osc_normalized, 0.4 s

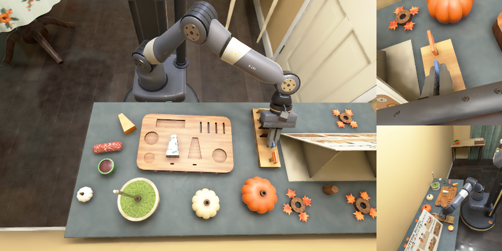R 492 495 66, 65 -2 -76, -2 -100 0, 5. Base. Camera 724 166 734, -41 3 -91, 1 100 2

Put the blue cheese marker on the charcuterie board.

[0.005, -0.017, 0.217, 0.000, -0.005, 0.049, 0.92, 0.000, 0.000, 0.000]
